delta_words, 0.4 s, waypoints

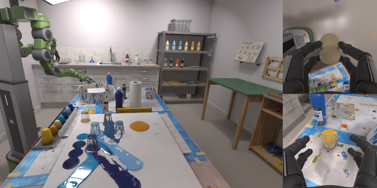R -581 452 1809, 76 50 41, 48 0 -88, 92, tips 18 -54 147, 18 54 146, -18 53 147, -18 -53 146. L -1098 244 2004, 0 100 0, 37 0 93, 35, tips 18 25 146, 18 -25 146, -18 -23 146, -18 23 147. Base. Camera 559, 1 31 95, 100 -3 0

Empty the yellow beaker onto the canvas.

R right 6 down 4 away 3 tipnear 1 close 9t500505500i500495500m500495500r500506500 L left 1 close 15t500493498i501510497m501509497r501493499 B500500500
